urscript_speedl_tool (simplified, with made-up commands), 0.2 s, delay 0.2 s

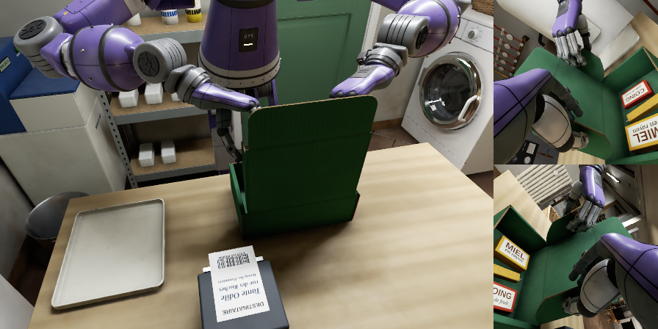R -2 335 434, 25 84 -47, 95 -30 -3, 26, tips 15 23 124, 21 65 125, 4 64 125, -13 64 122. L 175 335 470, -7 89 -45, 85 29 44, 24, tips 15 -24 124, 21 -64 126, 4 -63 125, -13 -64 122. Base. Camera 519, -2 64 77, 100 2 0

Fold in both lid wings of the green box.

right: speedl(in_tool([0.014, -0.006, 0.000, -0.19, -0.47, -0.31]), a=5)
right: rq_move(209)
right: set_thumb([0.000, 0.000, 0.000])
right: set_index([0.000, -0.017, 0.000])
right: set_middle([0.000, -0.016, 0.000])
right: set_ring([0.000, -0.017, 0.000])
left: speedl(in_tool([0.007, 0.012, -0.001, 0.08, 0.05, 0.21]), a=5)
left: rq_move(215)
left: set_thumb([0.000, 0.000, 0.000])
left: set_index([0.000, 0.021, 0.000])
left: set_middle([0.000, 0.017, 0.000])
left: set_ring([0.000, 0.019, 0.000])
set_base([0.000, 0.000, 0.00])
